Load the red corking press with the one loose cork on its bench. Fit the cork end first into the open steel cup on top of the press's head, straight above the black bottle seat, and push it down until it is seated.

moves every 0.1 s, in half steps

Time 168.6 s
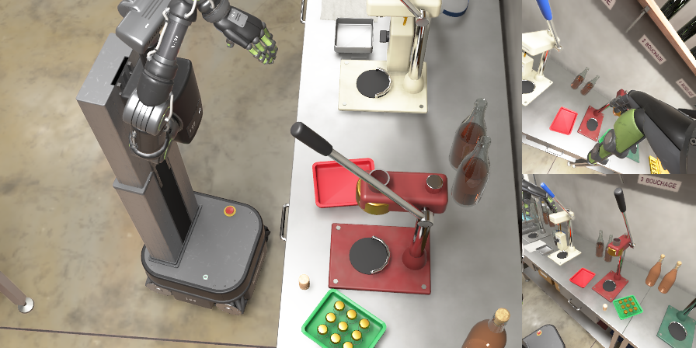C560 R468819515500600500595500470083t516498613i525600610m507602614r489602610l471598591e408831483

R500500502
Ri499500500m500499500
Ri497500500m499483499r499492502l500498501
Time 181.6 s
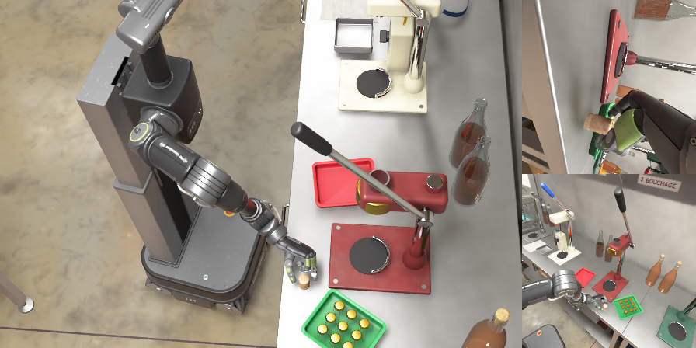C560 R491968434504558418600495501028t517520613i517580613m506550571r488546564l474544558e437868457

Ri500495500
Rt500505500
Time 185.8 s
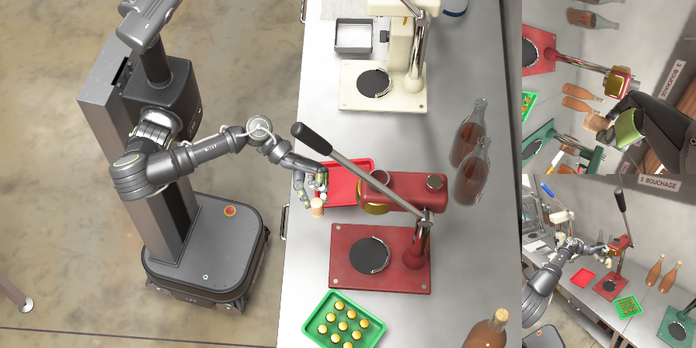C560 R503872444514550415599495513015t517528614i519567613m506551562r488547556l475545551e398850451

R528388523e538498503
R534392526496496499500e546490514
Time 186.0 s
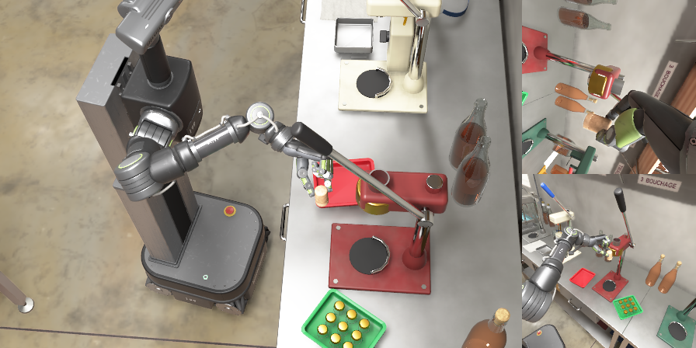C560 R505861446515550414599495514015t517528614i519567613m506551562r488547556l475545551e402850451

R554406530496494499500e557476533
R574420530496494499500e568470549
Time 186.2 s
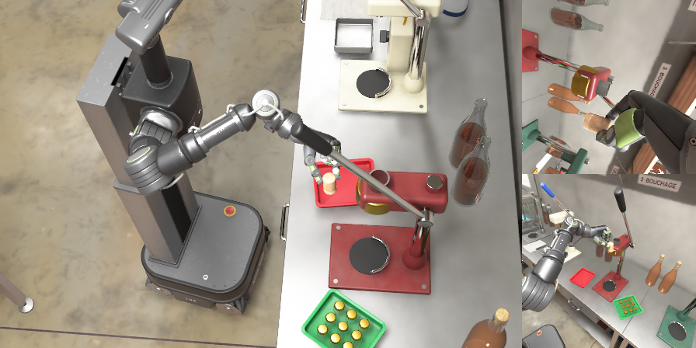C560 R511852449517549414599495517015t517528614i519567613m506551562r488547556l475545551e407848454

R591450527496496499500t502522493r500501499l500501500
R601476524496496499500
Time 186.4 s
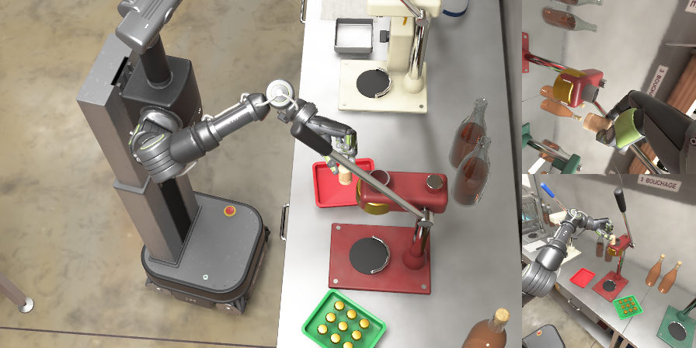C560 R521847451517548414598496517015t517528614i519567613m506551562r488548555l474545551e415845460

R594498519
R579506514
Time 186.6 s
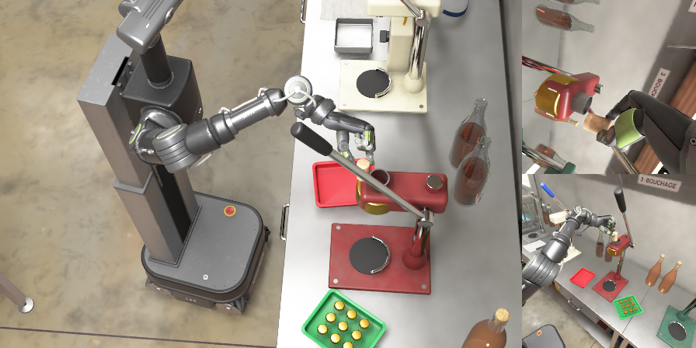C560 R530848453518548414598496518015t516528614i519567613m506551562r488548555l474546551e424845466

R555508510
R537506507
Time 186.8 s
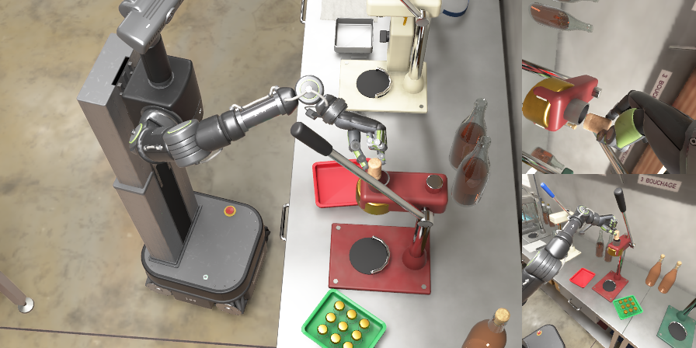C560 R535849454518548414598496518015t516528614i518567613m506551562r488548555l474546551e429845469

R519502506
hold
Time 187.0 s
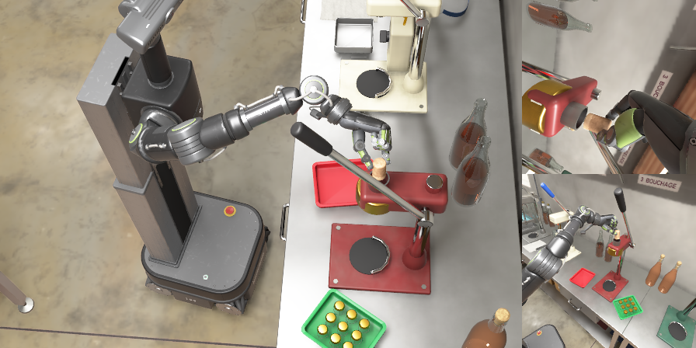C560 R537849454518547414598496518015t516528614i519567613m506551562r488548555l474546551e431846471

hold
hold
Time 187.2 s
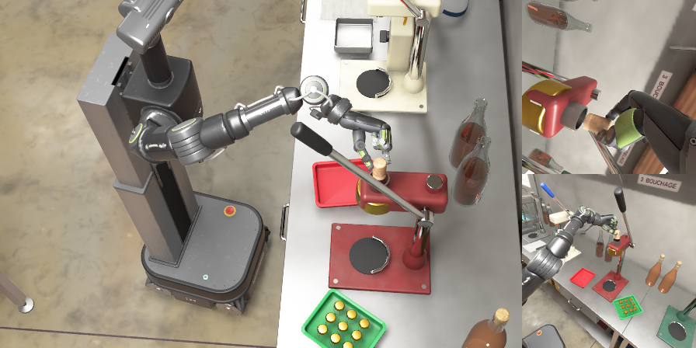C560 R537849454518547414598496519015t516528614i519567613m506551562r488548555l474546551e431846471

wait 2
R498498502
hold
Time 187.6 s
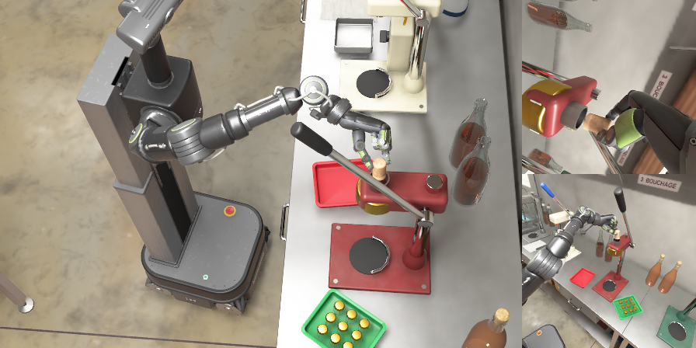C560 R537849454519547414598495519015t516528614i519567613m506551562r488548555l474546551e431846471

Rt504522493
R497496504
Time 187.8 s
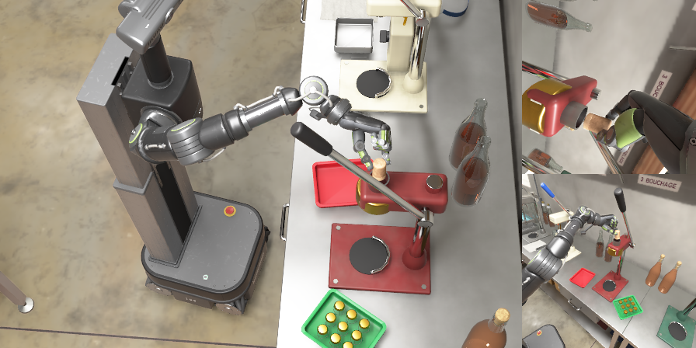C560 R537849454519547414598495519015t516528614i518567613m506551562r488548555l474546551e431846471

hold
hold
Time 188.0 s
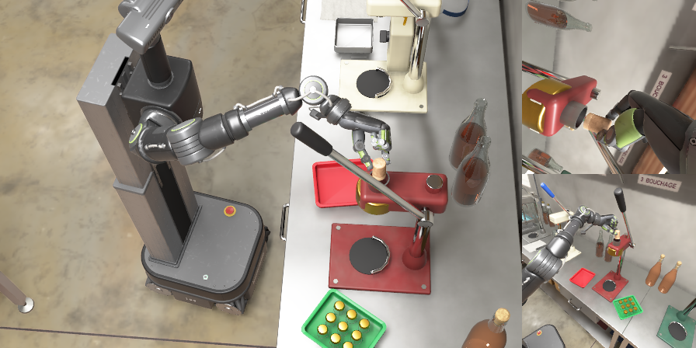C560 R537849454518547414598495519015t517528614i519567613m506551562r488548555l474546551e431846471

R499506504t504526490i502484496
R500514502t505527490i503483496
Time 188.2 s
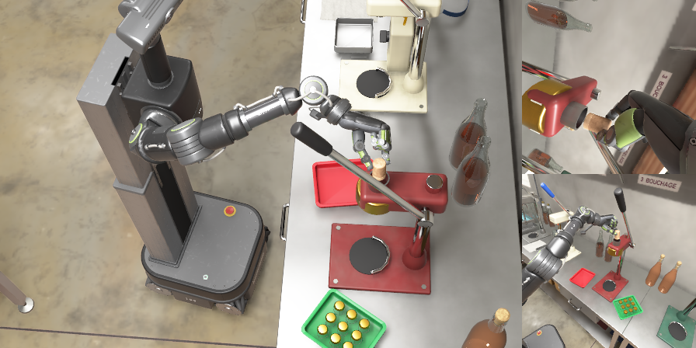C560 R537850454519547414598495519015t517528614i518567613m506551562r488548555l474546551e431846471

R500522502i503482496
R498524502
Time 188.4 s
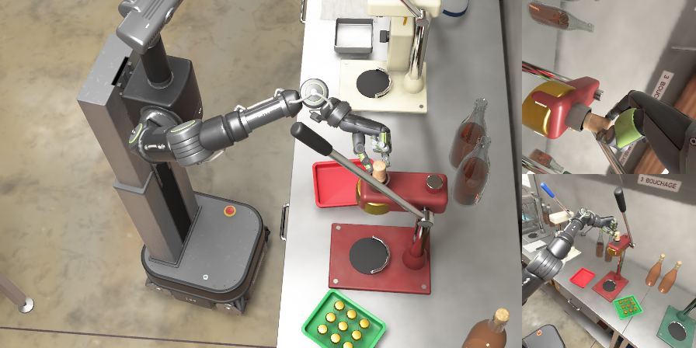C560 R537852454519547414598496519014t517528614i519567613m506551562r488548555l474546551e431846470

R497526504t504526490
R497524506
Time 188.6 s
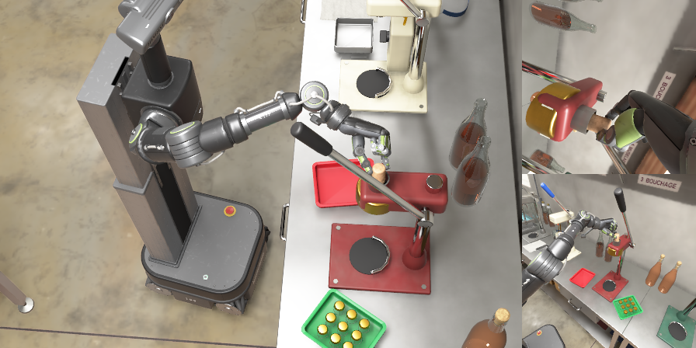C560 R537855454519547414598495519014t517528614i519567613m506551562r488548555l474546551e430847469

R499520508
R499514508
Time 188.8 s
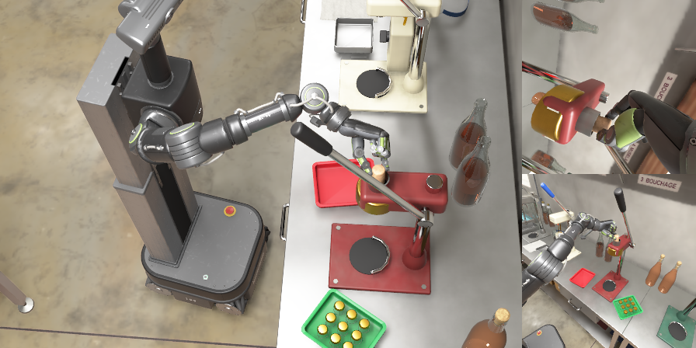C560 R537857454518547414598495519014t517529614i519568613m506551562r488548555l474546551e430847469

R499510508
R497506506502500500500
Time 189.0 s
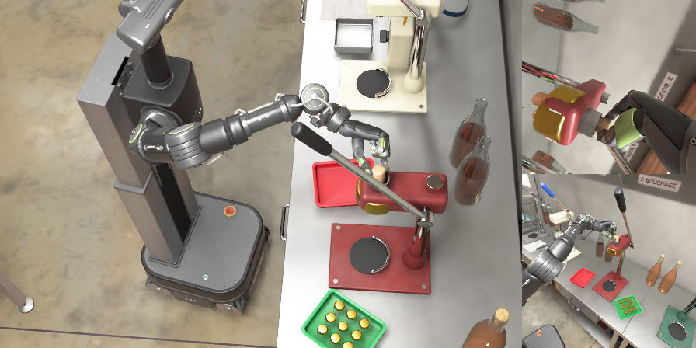C560 R537858454519547414598495518014t516529614i519568613m506551562r488548555l474546551e430847468

R498506500508500501500
R501508494516500503500
